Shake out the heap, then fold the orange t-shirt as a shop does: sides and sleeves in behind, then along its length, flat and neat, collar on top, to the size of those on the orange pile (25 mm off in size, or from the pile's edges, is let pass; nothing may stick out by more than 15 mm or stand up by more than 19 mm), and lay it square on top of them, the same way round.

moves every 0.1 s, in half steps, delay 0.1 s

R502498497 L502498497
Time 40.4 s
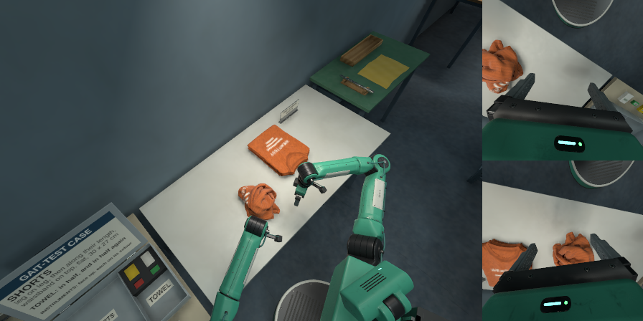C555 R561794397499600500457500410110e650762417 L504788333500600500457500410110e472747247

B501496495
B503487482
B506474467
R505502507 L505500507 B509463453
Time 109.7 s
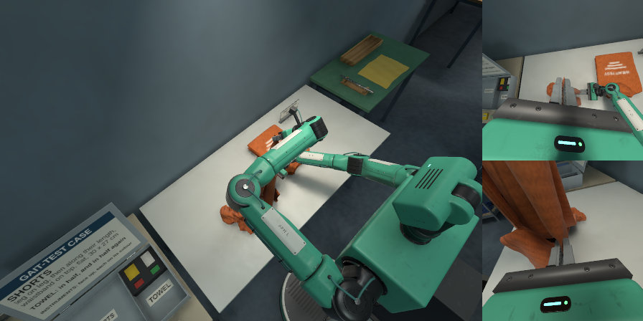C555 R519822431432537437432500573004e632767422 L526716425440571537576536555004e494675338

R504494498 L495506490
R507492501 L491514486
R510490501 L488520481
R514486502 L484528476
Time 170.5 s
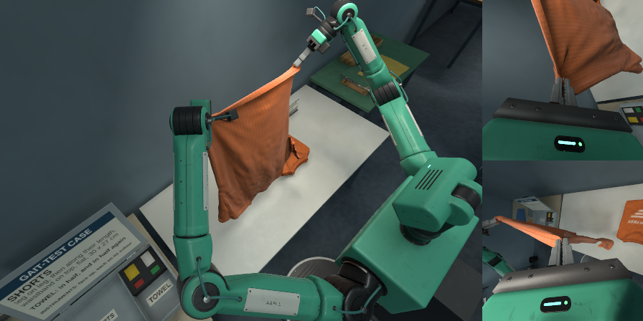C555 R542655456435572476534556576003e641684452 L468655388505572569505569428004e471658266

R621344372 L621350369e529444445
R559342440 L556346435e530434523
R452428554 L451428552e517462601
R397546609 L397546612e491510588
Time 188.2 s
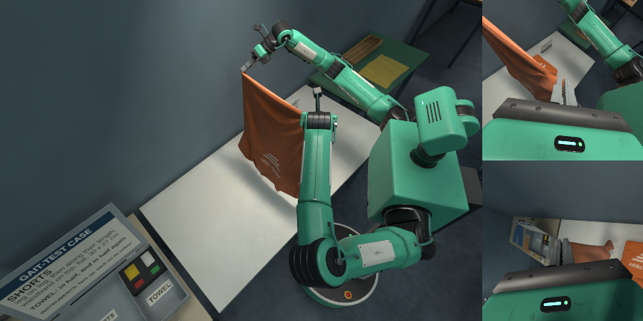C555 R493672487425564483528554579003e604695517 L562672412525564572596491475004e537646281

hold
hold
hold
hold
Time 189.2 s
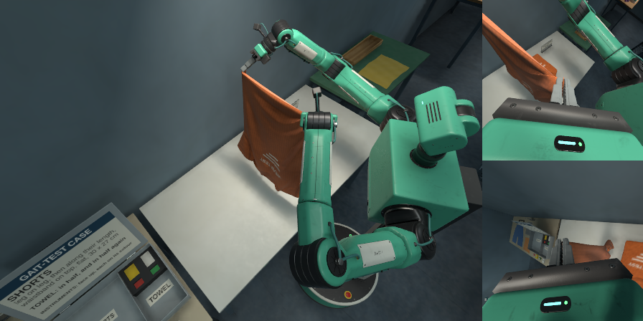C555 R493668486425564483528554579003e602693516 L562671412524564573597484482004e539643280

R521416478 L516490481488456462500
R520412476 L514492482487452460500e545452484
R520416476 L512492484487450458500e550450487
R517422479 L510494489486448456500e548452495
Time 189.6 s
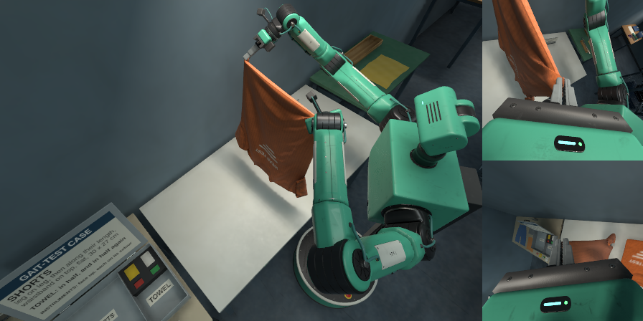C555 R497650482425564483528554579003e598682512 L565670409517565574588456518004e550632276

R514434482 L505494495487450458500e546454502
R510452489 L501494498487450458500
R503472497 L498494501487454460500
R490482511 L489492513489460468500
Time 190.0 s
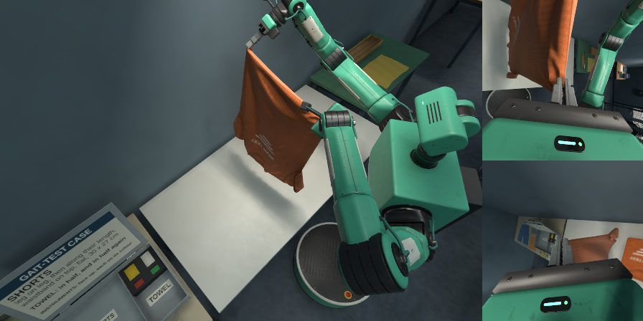C555 R500638480425564483528554579003e596675509 L565669408511568572557436552004e560622277

R474482526 L474484526491468473500
R447462535 L451452532494482485500
R425438539 L430420533498494494500
R403478509 L410440503
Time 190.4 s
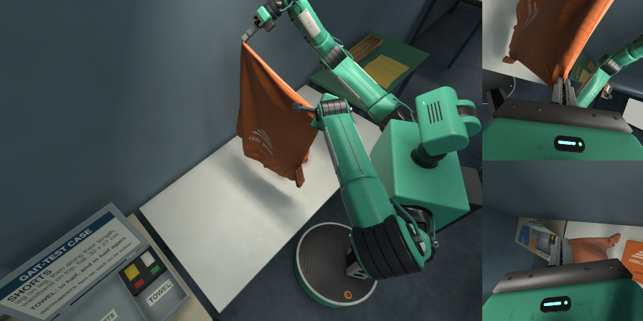C555 R491631487425564482528554579003e589666500 L557661415509571570535432565004e560620285

R370600446 L381522433
R360684401 L373574383e451580410
R400674388 L409564377e480566408
R459622409 L465530406e500540432
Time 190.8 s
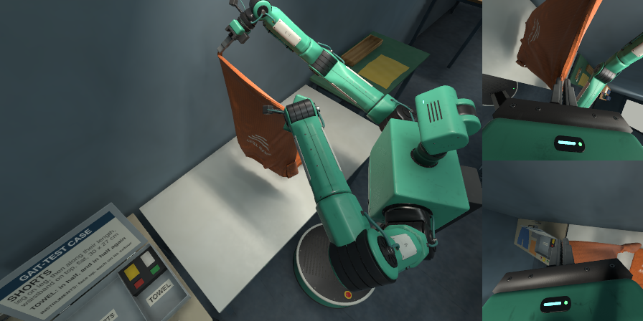C555 R463655475426565483529554579003e577680493 L532667401509570571534431564004e552633270

R516568459 L519508456
R548536500 L549502499
R557518526 L557504528
R553514536 L551508536
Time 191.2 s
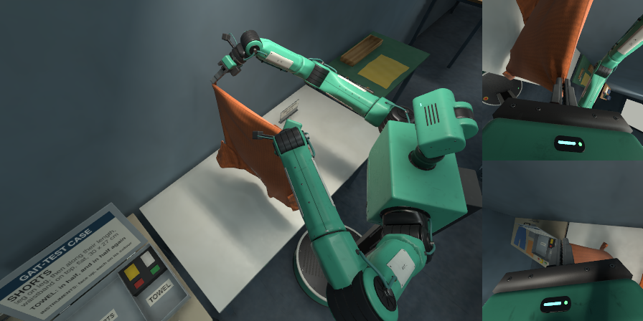C555 R466669467425564483528554579003e581689500 L535669392509570571535431564004e554633265

R548514533 L544512534
R547510529 L545510529
R550502526 L550502526
R555496529 L555498527
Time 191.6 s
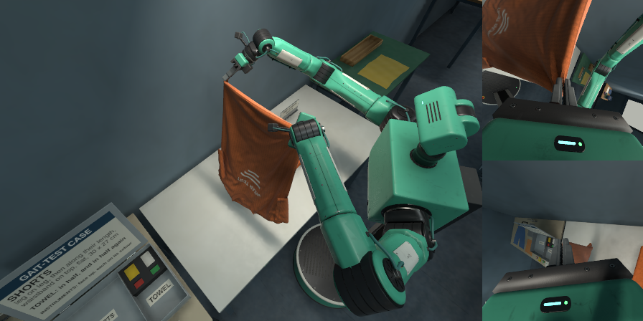C555 R476672475425564483528554579003e590693508 L545672400509571570534432564004e556628271

R554494531 L556498531
R548498531 L551498530
R541500528 L541498528
R533498524 L533498524
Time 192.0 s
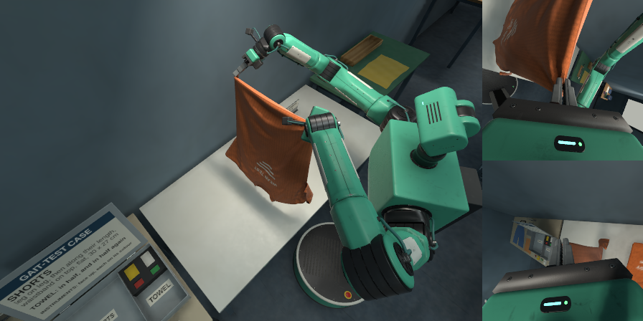C555 R487672482425564483528554579003e599695514 L556672407509571570534432565004e559623277

R527498518 L529498517
R524496512 L524498512
R519496507 L519498507
R511496503 L511498503
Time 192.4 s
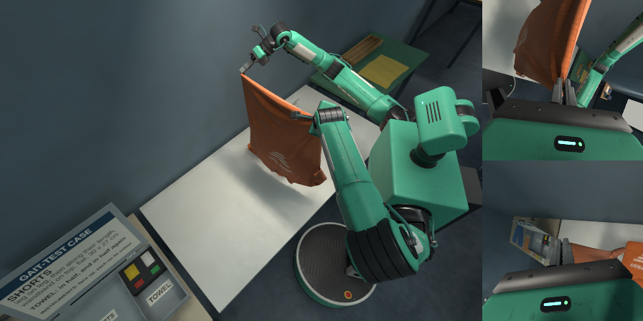C555 R492672486425564483528554579003e604695517 L561672412509571570534432564004e561620282

L506498498
hold
hold
hold
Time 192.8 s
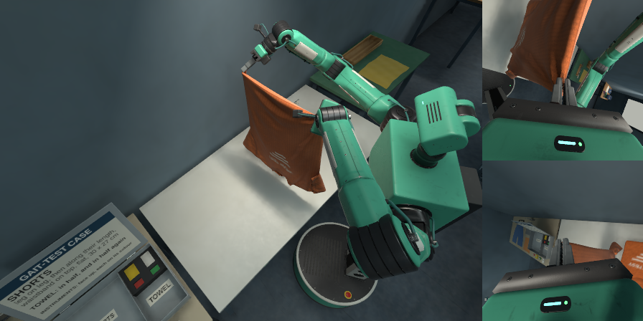C555 R493672487425564483528554579003e604695517 L562672412509571570534432564004e561620282

hold
hold
hold
hold
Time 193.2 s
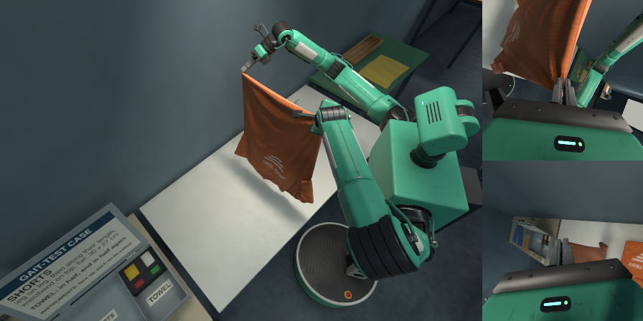C555 R493672487425564483528554579003e604695517 L562672412509571570534432564004e561620282

hold
hold
hold
hold
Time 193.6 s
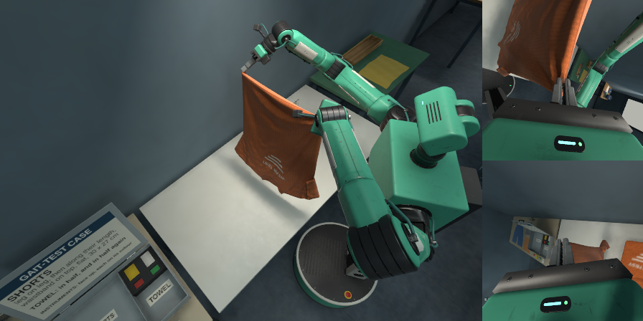C555 R493672487425564483528554579003e604695517 L562672412509571570534432564004e561620282

hold
hold
hold
hold
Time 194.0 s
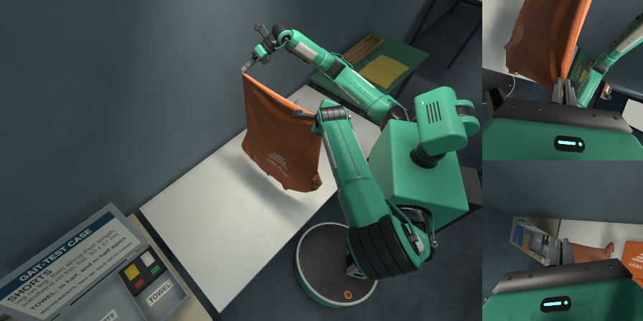C555 R493672487425564483528554579003e604695517 L562672412509571570534432564004e561620282

hold
hold
hold
hold
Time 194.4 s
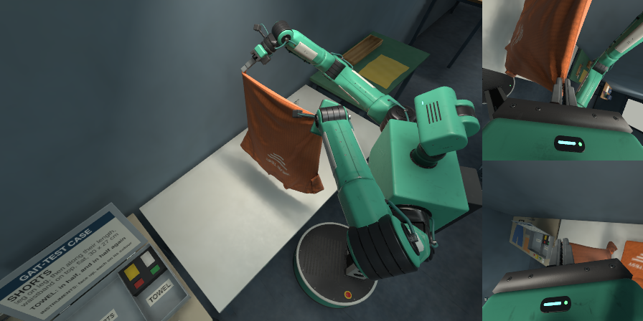C555 R493672487425564483528554579003e604695517 L562672412509571570534432564004e561620282

hold
hold
hold
hold
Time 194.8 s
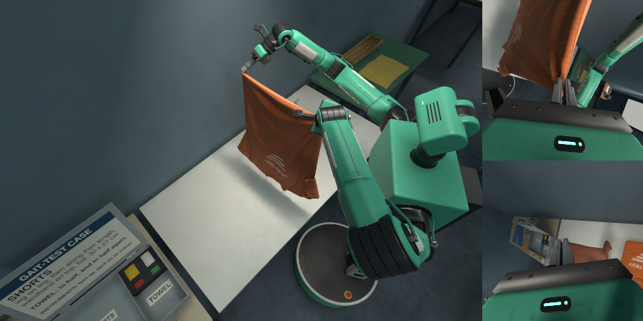C555 R493672487425564483528554579003e604695517 L562672412509571570534432564004e561620282

hold
hold
hold
hold
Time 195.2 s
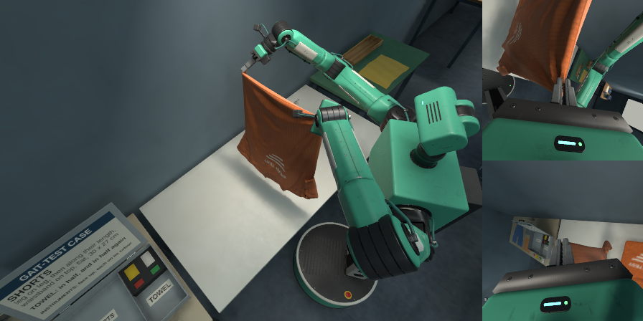C555 R493672487425564483528554579003e604695517 L562672412509571570534432564004e561620282

hold
hold
hold
hold
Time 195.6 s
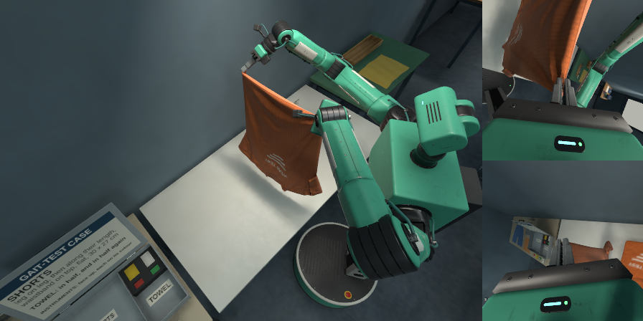C555 R493672487425564483528554579003e604695517 L562672412509571570534432564004e561620282

hold
hold
hold
hold
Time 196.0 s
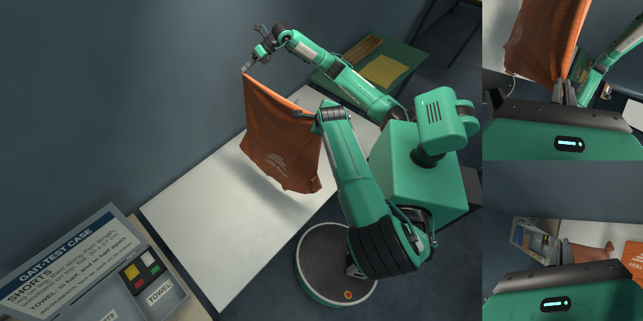C555 R493672487425564483528554579003e604695517 L562672412509571570534432564004e561620282

hold
hold
hold
hold
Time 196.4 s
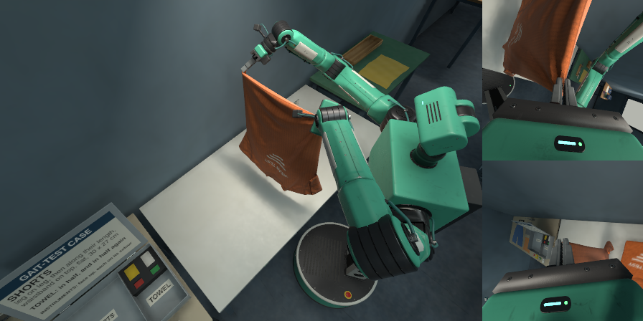C555 R493672487425564483528554579003e604695517 L562672412509571570534432564004e561620282

hold
hold
hold
hold
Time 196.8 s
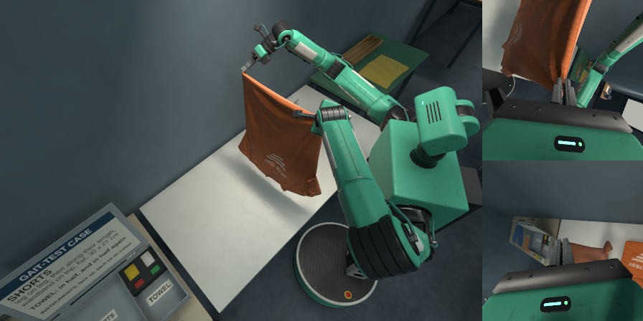C555 R493672487425564483528554579003e604695517 L562672412509571570534432564004e561620282

hold
hold
hold
hold
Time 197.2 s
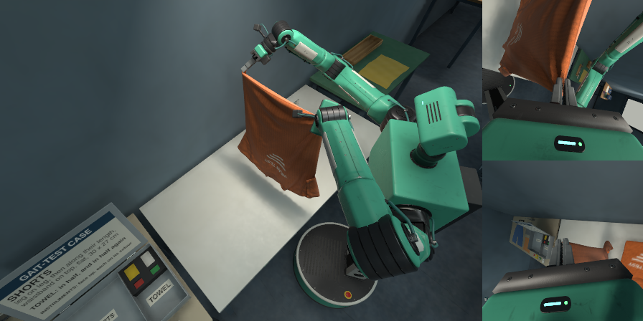C555 R493672487425564483528554579003e604695517 L562672412509571570534432564004e561620282

hold
hold
hold
hold
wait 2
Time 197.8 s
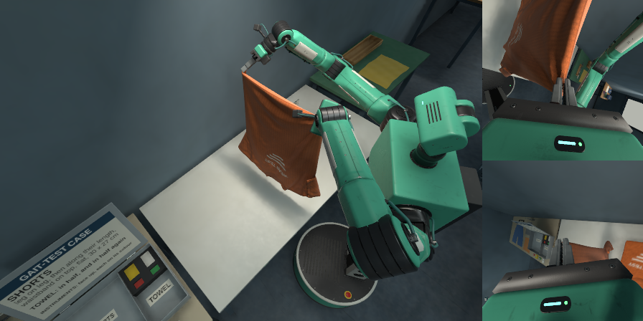C555 R493672487425564483528554579003e604695517 L562672412509571570534432564004e561620282

hold
hold
hold
hold
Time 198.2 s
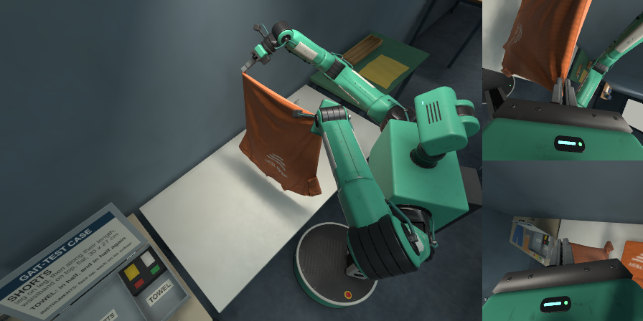C555 R493672487425564483528554579003e604695517 L562672412509571570534432564004e561620282

hold
hold
hold
hold
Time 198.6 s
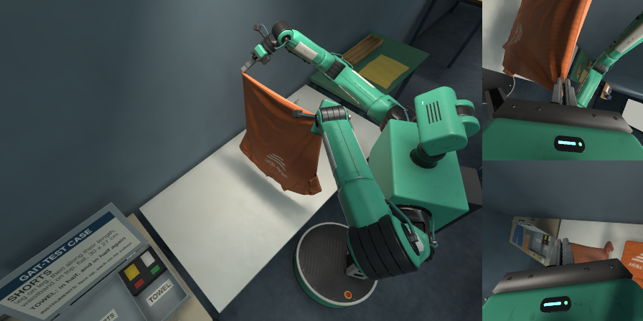C555 R493672487425564483528554579003e604695517 L562672412509571570534432564004e561620282

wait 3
R504498499 L501498498
R502498501500502500500 L502498501
R503498505 L504498507
R503498512500502500500 L505500511
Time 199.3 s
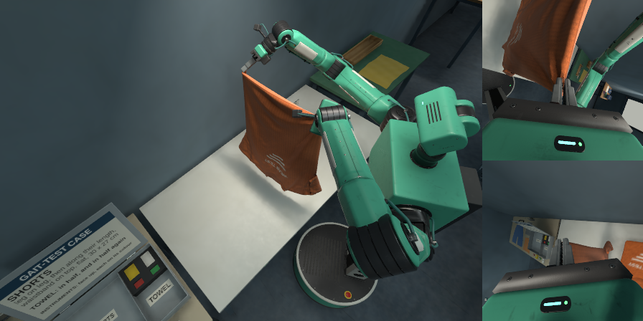C555 R493672488425564483529554579003e604696517 L562672413509571570534432564004e561619283

R505498517 L504502515501502502500
R503500520500502500500 L503502518
R502504522498504499500 L501504520501502502500
R502506522498504499500 L502506522
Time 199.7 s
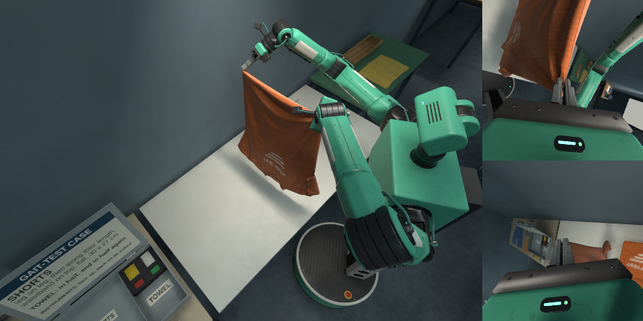C555 R493673492425564484530554578003e606696518 L562672418509571570536432564004e560619288

R500510523500506500500 L502510522500504500500
R498512523500506500500 L500512523501504502500
R496516522498506501500 L496516522501504502500
R495520520498506499500 L493522520499504502500
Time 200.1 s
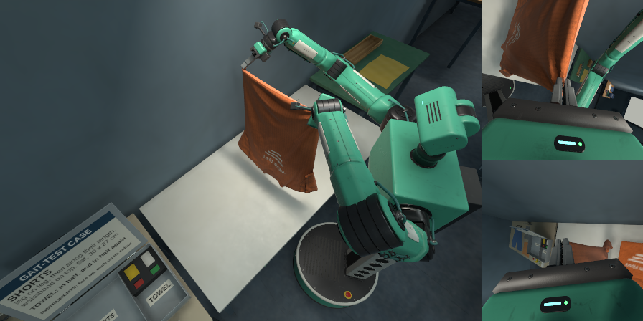C555 R492675498425565486534555576003e607697518 L561675424510571570539433563004e557620295

R493530519499508498500 L493532519499504504500
R492538515498508501500 L492538515501504504500
R491540506498508501500 L489540507501506504500e479514522
R489538499498510499500 L487540497499506504500e479518514
